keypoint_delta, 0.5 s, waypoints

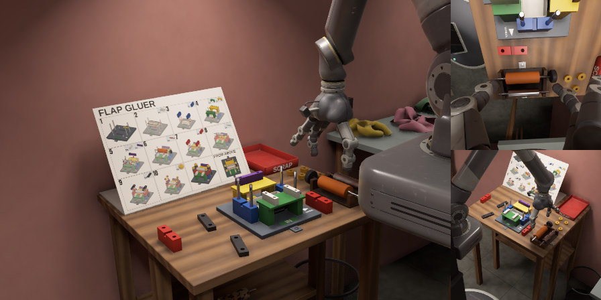R 261 425 1186, -1 100 2, -47 -2 88, 111, tips 0 -68 176, 30 123 159, 0 66 178, -30 122 159. Base. Camera 547, -1 32 95, 100 4 0

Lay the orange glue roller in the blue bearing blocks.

R517525502513501503487501497t500499500i500502498m500500500r500503497 B500500500
